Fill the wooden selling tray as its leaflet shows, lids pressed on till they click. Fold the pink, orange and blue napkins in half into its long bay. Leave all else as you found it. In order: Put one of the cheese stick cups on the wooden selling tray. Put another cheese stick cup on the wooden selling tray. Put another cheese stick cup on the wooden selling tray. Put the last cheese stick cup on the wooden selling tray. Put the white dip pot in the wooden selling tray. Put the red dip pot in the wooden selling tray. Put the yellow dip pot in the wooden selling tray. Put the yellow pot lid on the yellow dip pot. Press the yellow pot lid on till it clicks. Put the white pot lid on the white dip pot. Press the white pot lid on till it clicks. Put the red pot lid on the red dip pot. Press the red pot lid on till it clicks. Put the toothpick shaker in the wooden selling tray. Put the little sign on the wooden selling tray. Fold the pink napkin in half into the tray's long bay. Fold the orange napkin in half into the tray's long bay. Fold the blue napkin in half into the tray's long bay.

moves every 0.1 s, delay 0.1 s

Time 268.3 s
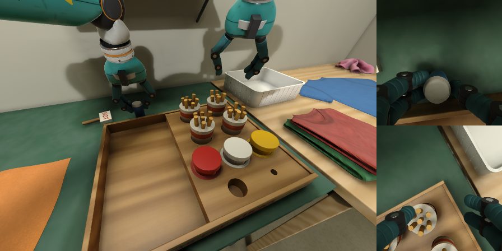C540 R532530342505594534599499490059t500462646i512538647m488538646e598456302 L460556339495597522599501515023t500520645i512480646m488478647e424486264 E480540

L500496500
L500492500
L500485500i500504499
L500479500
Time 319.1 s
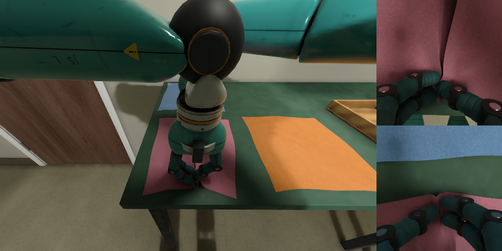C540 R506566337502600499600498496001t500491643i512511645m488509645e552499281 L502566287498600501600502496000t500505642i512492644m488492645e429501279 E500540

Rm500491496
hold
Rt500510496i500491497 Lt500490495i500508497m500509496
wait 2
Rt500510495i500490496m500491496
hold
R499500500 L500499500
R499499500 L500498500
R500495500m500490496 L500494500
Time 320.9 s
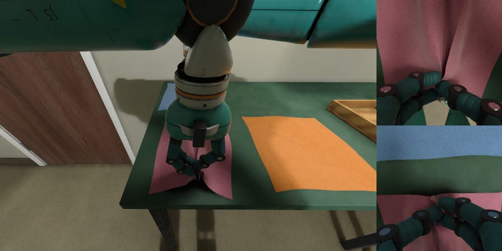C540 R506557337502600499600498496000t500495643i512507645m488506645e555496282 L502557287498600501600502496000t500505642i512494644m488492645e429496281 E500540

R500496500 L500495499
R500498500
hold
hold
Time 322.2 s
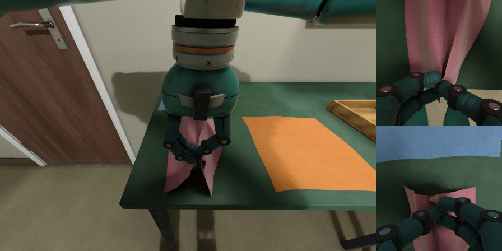C540 R506547337502600499600498496000t500495643i512507645m488506645e556492284 L502546287499600501600501496000t500505642i512493644m488492645e429491283 E500540

R500479500 L500478500
R500478500 L500478499
R500478500e498492502 L500479499e501483504
R500479500 L500480500e500477505
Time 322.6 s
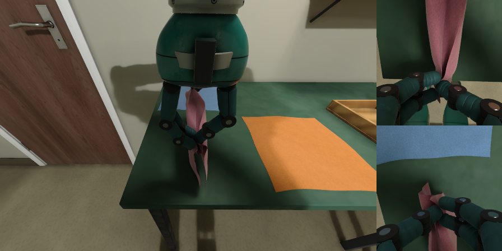C540 R506536337502600499600498496000t500495643i512507645m488506645e557487285 L502536287499600501600501496000t500505642i512493644m488492645e429484285 E500540

R500481500 L500481500e500479504
R500484500 L500484500
R500488500e502488503 L500488500
R500493500e503489503 L500493500
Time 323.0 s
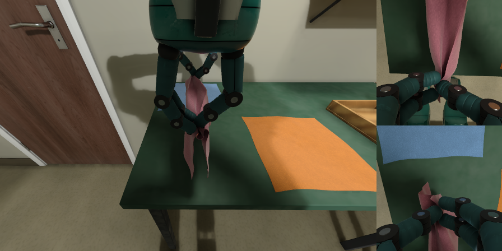C540 R506529337502600499600498496000t500495643i512507645m488506645e557484286 L502529287498600501600502496000t500505642i512494644m488492645e429478286 E500540

Re502494502 L500497499
hold
hold
R500499501 L500500500
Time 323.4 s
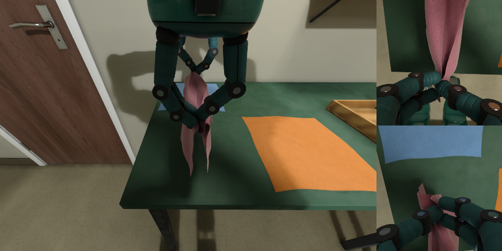C540 R506527337502600499600498496000t500495643i512507645m488506645e558481287 L502527287499600500600501496000t500505642i512494644m488492645e429477287 E500540

hold
R500500500
hold
hold
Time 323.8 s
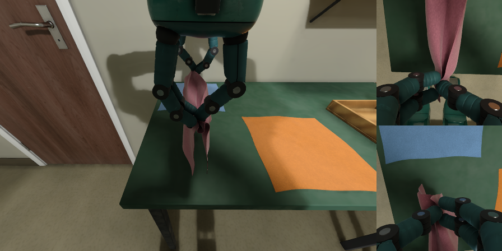C540 R506527337502600499600498496000t500495643i512507645m488506645e558481287 L502527287499600501600501496000t500505642i512494644m488492645e429477287 E500540

hold
hold
hold
hold
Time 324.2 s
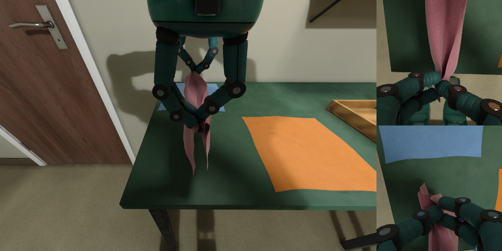C540 R506527337502600499600498496000t500495643i512507645m488506645e558481287 L502527287499600500600501496000t500505642i512494644m488492645e429477287 E500540

hold
hold
hold
hold
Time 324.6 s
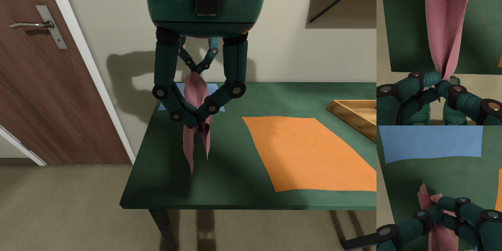C540 R506527337502600499600498496000t500495643i512507645m488506645e558481287 L502527287499600500600501496000t500505642i512494644m488492645e429477287 E500540

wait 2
B500498500
B500495500
B500493500
B500491500
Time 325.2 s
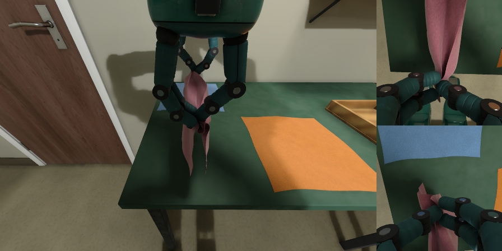C540 R507527337502600499600498496000t500495643i512507645m488506645e559481287 L503527287499600500600501496000t500505642i512494644m488492645e430477287 E500540

B501488500
B501486500
B501484500
B500482500
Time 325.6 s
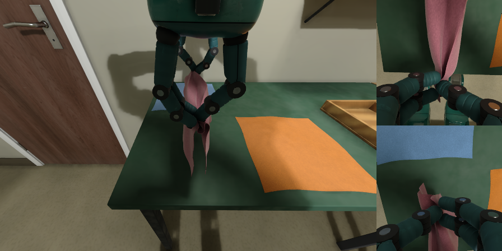C540 R509527338502600499600498496000t500495643i512507645m488506645e561481288 L505527288499600500600501497000t500505642i512494644m488492645e433477287 E500540

B500479500
B501477500
B501476500
B501474500
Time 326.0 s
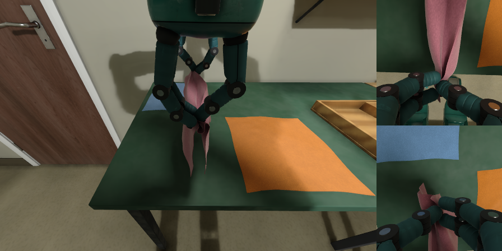C540 R509527336502600499600498496000t500495643i512507645m488506645e560481286 L505527287499600501600501496000t500505642i512494644m488492645e432477287 E500540

B501472500
B501470500
B501468500
B501467500
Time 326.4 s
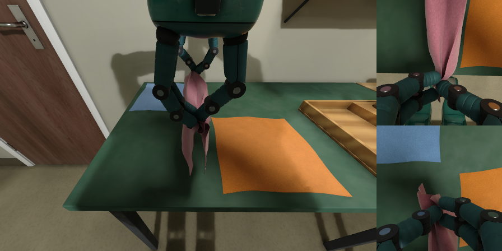C540 R512523337502600499600498496000t500495643i512507645m488506645e562477287 L508523287499600501600501496000t500505642i512494644m488492645e433473287 E500540

B501466500
B501465500
B501464500
B501462500
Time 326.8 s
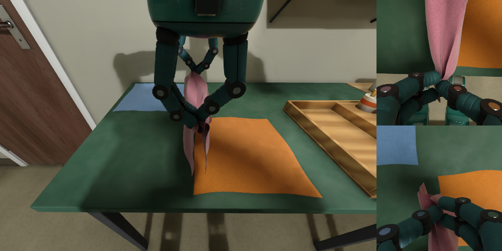C540 R511525338502600499600498496000t500495643i512507645m488506645e562479288 L507525289499600500600501496000t500505642i512494644m488492645e434475288 E500540

B502461500
B502461500
B501461500
B501460500
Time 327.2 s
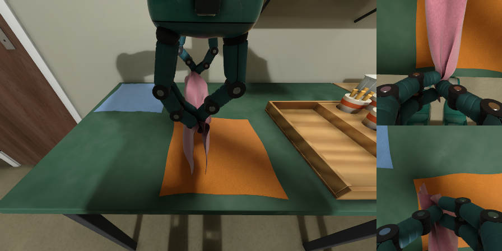C541 R508526336502600499600498497000t500495643i512507645m488506645e558480287 L504526286498600500600502497000t500505642i512494644m488492645e429476285 E500540

B501460500
B501460500
B501459500
B502459500
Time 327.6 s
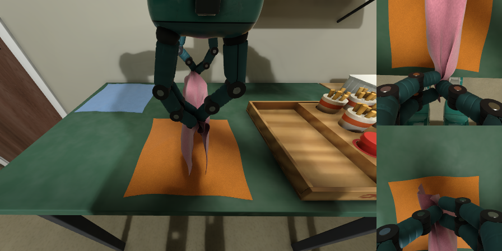C540 R510526335502600499600498495000t500495643i512507645m488506645e559480285 L506526285499600500600501496000t500505642i512494644m488492645e431477285 E500540

B502460500
B501460500
B501461500
B501462500
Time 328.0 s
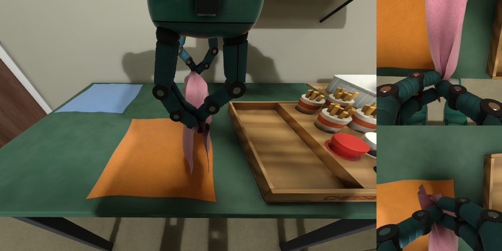C540 R512525337502600499600498495000t500495643i512507645m488506645e563479287 L508525288498600500600502496000t500505642i512494644m488492645e435476288 E500540

B502462500
B502463500
B501464500
B501466500
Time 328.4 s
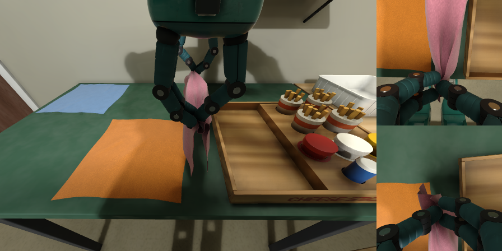C540 R507523340502600499600498496000t500495643i512507645m488506645e557477291 L503523291498600500600502497000t500505642i512494644m488492645e428473290 E500540

B501467500
B501468500
B501470500
B501472500
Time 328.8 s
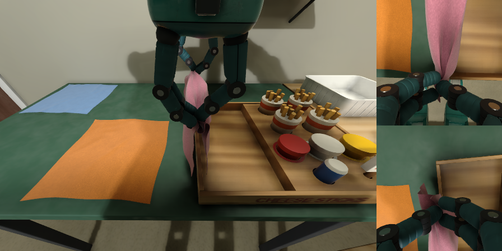C541 R508526336502600499600498496000t500495643i512507645m488506645e558480286 L504526286498600500600502497000t500505642i512494644m488492645e429477285 E500540

B501473500
B501475500
B501477500
B500479500
